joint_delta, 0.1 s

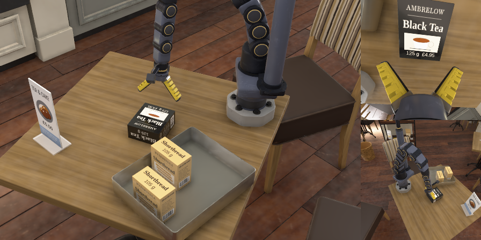R joints -4 11 8 35 -39 2 -36, 305 58 853, 7 17 -98, 94 -35 0, 88. Camera 193 1267 1776, 3 -76 -65, -100 -4 1

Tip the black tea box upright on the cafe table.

R506504492502504493505460
